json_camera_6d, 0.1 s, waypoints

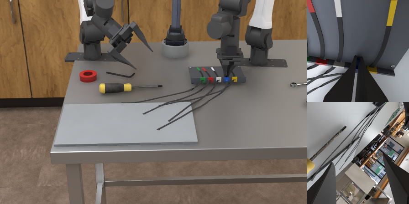R -37 -143 1651, 71 67 -24, 69 -73 0, 75. L 239 -91 1680, 0 95 32, 100 -1 2, 6. Camera 754, -1 -88 -48
{"right": {"position": [-0.037, -0.143, 1.651], "rotation": [0.176, 0.163, 0.971, 0.687, -0.727, -0.002], "gripper": 0.075}, "left": {"position": [0.239, -0.091, 1.680], "rotation": [-0.018, -0.320, 0.947, 1.000, -0.008, 0.017], "gripper": 0.006}}

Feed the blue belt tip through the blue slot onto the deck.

{"right": {"position": [-0.037, -0.143, 1.651], "rotation": [0.175, 0.163, 0.971, 0.686, -0.727, -0.002], "gripper": 0.075}, "left": {"position": [0.239, -0.091, 1.680], "rotation": [-0.024, -0.327, 0.945, 1.000, -0.014, 0.020], "gripper": 0.005}}
